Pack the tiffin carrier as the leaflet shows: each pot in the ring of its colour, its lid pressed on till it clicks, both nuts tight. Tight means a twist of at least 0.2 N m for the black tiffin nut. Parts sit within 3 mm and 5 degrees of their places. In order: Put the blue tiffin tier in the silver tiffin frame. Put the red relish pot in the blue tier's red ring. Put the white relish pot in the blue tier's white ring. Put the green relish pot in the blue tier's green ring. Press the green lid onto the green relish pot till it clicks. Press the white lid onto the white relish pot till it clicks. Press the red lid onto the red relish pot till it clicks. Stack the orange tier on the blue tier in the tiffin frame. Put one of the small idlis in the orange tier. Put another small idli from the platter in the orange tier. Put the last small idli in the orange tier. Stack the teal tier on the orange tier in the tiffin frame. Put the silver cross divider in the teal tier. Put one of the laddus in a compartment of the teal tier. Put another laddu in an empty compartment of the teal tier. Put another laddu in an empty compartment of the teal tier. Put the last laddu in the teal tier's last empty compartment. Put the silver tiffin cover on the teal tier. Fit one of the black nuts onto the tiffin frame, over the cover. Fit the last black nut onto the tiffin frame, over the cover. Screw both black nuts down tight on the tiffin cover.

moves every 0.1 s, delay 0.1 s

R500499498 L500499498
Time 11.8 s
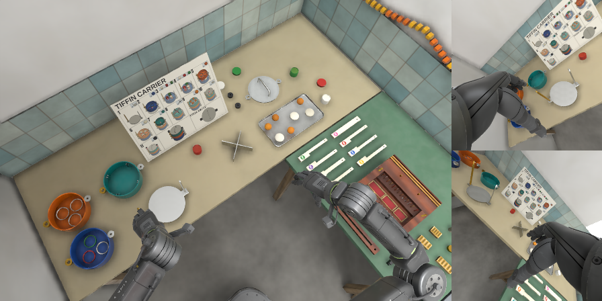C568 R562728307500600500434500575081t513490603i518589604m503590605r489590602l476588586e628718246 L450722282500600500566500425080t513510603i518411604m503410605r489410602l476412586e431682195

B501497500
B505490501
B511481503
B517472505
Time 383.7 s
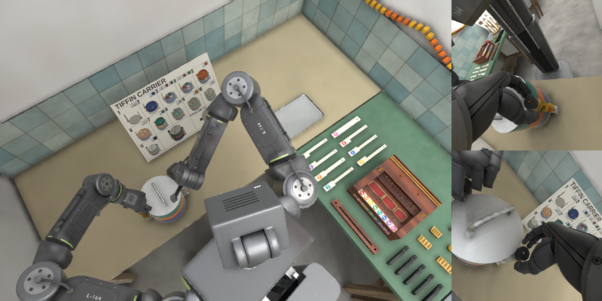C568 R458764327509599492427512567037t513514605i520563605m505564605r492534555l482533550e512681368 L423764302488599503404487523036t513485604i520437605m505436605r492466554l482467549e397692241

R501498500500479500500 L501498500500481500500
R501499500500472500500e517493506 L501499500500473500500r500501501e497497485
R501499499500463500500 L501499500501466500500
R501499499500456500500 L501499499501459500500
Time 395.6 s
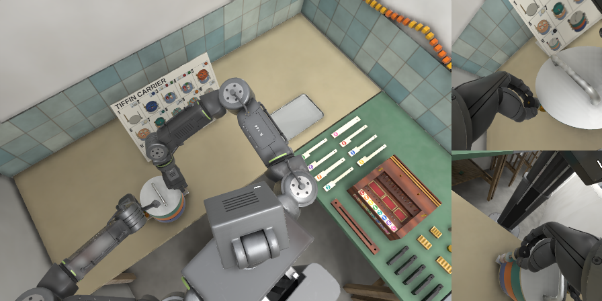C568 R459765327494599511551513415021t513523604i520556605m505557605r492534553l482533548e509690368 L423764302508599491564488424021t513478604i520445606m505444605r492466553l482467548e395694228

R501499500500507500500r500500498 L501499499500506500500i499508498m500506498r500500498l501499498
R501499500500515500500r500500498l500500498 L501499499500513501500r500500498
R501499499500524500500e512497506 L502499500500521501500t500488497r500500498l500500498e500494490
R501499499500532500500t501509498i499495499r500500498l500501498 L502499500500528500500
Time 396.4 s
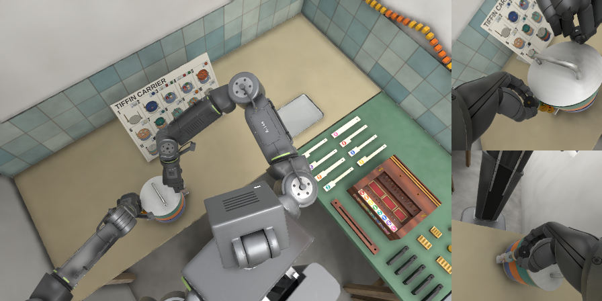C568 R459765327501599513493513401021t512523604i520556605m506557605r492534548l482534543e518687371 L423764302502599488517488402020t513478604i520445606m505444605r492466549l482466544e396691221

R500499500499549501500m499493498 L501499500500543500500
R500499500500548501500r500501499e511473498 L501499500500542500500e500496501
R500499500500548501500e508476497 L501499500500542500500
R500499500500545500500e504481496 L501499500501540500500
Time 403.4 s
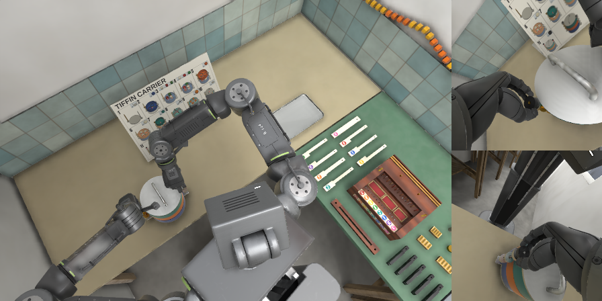C568 R459765327496599511536512407022t513523605i520556606m505557606r491534555l482533550e513695370 L423764302507599490559488420023t513480605i520445606m506444605r492466556l482467550e395693227

Rt501512497i499492498m500493498 Lt501485497i499508498m500505498
Rt501510497i499493498m500494498l501500498 Li498508498r500500497l501500498
R501499500500504500500r500500498l501500498 L501500499500504500500i498509498m499506498l501500498
R501499500500510500500r500500498 L501500499500509500500r500500498
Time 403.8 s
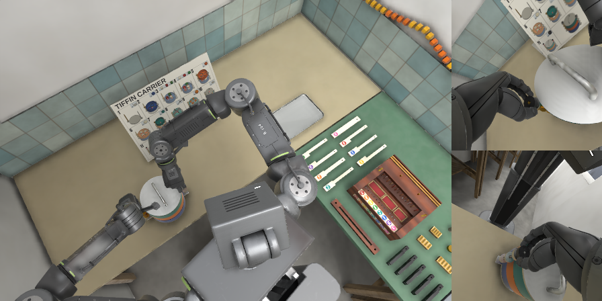C568 R459765327496599511535512407020t513523604i521556606m505556606r491534552l482533547e514695370 L423764302507599490558488420020t513478605i520446606m505444605r492466553l483467547e395693227

R501499500500518500500r500500498l500500498e509495504 L501499499500517500500r500500498l500500498
R501499500501525500500t501511497i498493498m500493497r500500498 L501499499500524500500
R501499500501533500500r500500498l500500498 L502500500500532500500r500500498l500500498
R501499500500539501500r500501498 L502500500500538500500
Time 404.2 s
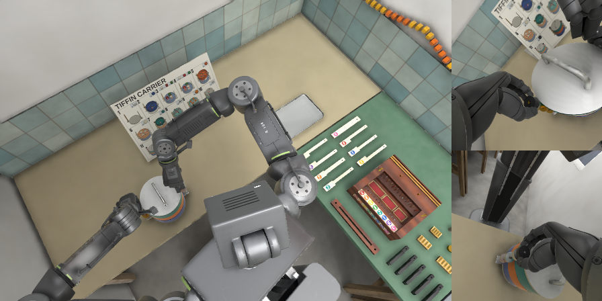C568 R459765327499599513511513401020t512523604i520556606m505556605r492533550l482533545e517693372 L423764302505599488538488408020t513478605i521446606m505445605r492466551l482467545e395691224

R500499500500543501500t502511497l500501498e522489507 L502500500500542500500r499500498l500499498e501486491
R500499500500545501500 L502499499501544500500e502488494
R500499500500546500500 L501499499501544500500e501494495
R500498500500546501500r500501499l500501499 L501499499501543500500r500499499l500499499
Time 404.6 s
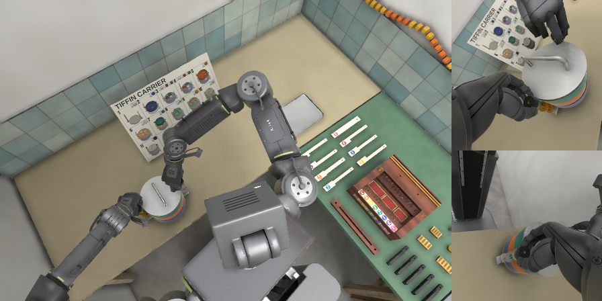C568 R459765327505599512463513408020t513523604i520556606m505556605r492534548l482534543e524689374 L424764302499599487491487401020t513478605i520446606m504445605r491466549l482466543e396688221

R500498500499544501500 L501499500500542500500
R501499500499543501500e506481498 L501499500500541500500
R501499500499541501500e508495501 L501500500500540500500
R501499500500540500500e508505503 L501500500500538500500t499488497m501505498r500499499
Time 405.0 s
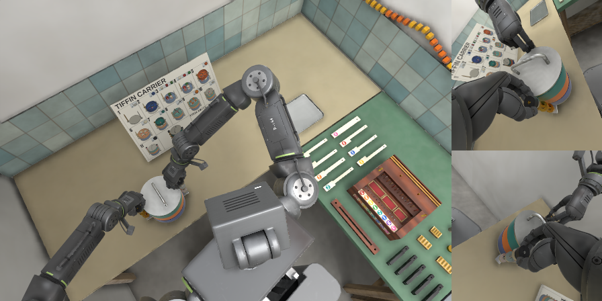C568 R459765327510599508424513436020t513523604i520556606m505556605r492535547l481535542e526682373 L423764302493599489448487416020t514478605i521446606m504445605r492466548l482465543e396688223

R501499500500540500500 L501499500500539500500
R500499501500542501500 L501499499500541499500
R500499501500544501500 L501499499500543499500
R500498501501546501500 L501499499500544500500
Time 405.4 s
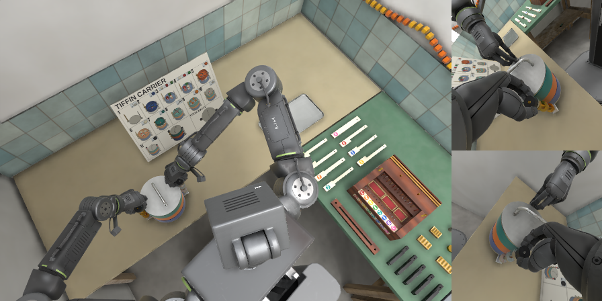C568 R459765327513599503404513477021t513523604i520556606m505556605r492535547l481535542e528687375 L423764302489599494416488447020t513478605i521446606m505444605r492465547l482465543e395692227

R500498501501546501500 L501499500500544500500
R501498501501545501500e486515497 L501500500500543500500e502501530
R501499501500542501500e480506494 L501500500499540500500
R501499501500537501500 L501499500499536500500
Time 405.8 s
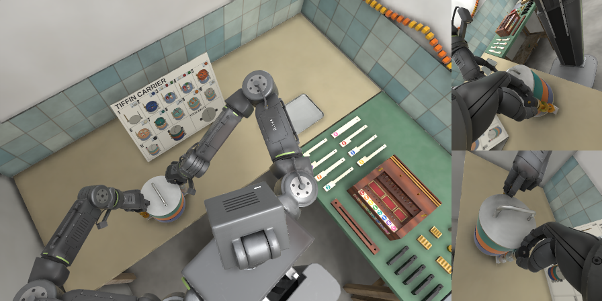C568 R459765327513599497405513527021t513523604i520556605m505556605r492535547l481535542e525692374 L423764302488599500401488492020t513478605i521446606m506445605r492465547l482465543e396694235

R501499501500530501500e480495493 L501499500499529501500
R501498500500523500500t500508498i500494499m499496499r500501499e481490493 L501499500500522501500e504497517
R501498500501514500500 L501499500500514501500
Ri499495499r500501500
